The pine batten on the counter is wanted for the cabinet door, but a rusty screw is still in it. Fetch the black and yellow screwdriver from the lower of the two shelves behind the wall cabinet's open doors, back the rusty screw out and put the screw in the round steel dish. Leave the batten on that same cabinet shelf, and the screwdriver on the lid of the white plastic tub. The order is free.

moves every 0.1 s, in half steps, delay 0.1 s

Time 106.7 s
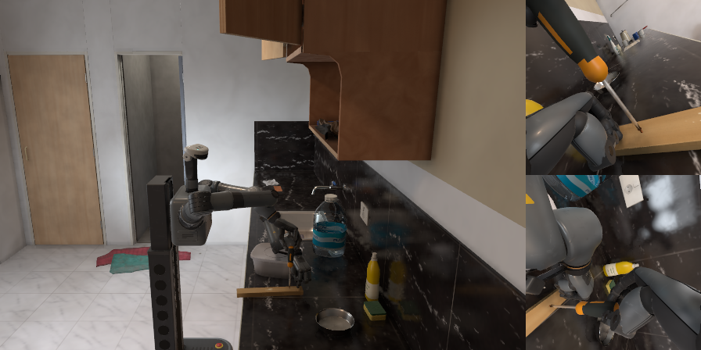C514 R530689661507585447599501514018t521531622i525565624m506565625r486543556e441622623 L541735662502597477453521586000t524456581i523461620m506456575r487460567e488661766

R513502501499608501500t505540479i498479492 L500508503
R511502497499610501500
R511504494499610501500
R508504491500610503500
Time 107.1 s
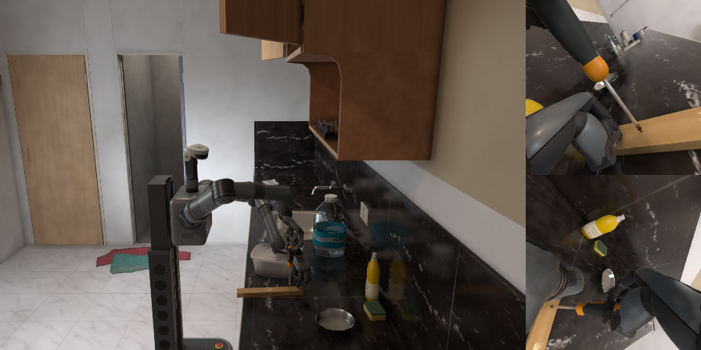C514 R531689661468584457581501441018t520530622i525565624m506565625r486543556e463617641 L541735663502597477453521586000t524456581i523460620m506456575r487460567e488661766

R507504490500610503500 Li500502499
R505504488500606503500e549534547
R504504490500588503500e532512548
R501504493500564500500t506541478e519498542
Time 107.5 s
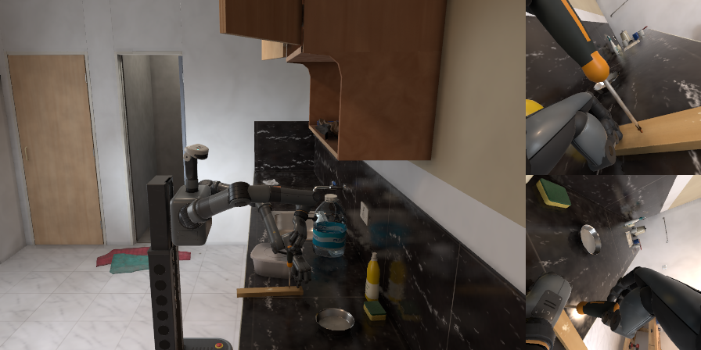C514 R531689660446584494512501401018t520530622i525565624m506565625r486543556e477624653 L542735662502597477453521586000t524456581i523461620m506456575r487460567e488661766

R501510496500534500500
R503514497500506500500 Li500502499
R501516499503478500500 L500508500
R501514501503450500500e480470498
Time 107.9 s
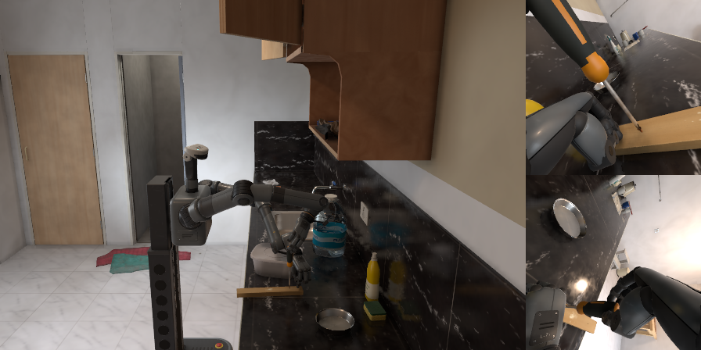C514 R531689660446584508485499401018t520530622i525564624m506564624r486543556e479623658 L541735663502597477453521586000t524456581i523461620m506456575r487460567e488661766

R499514504501420499500t507541478e466452493
R496516507501396499500e451450471
R493516507503384500500e439464439
R492516503501380501500e431488409
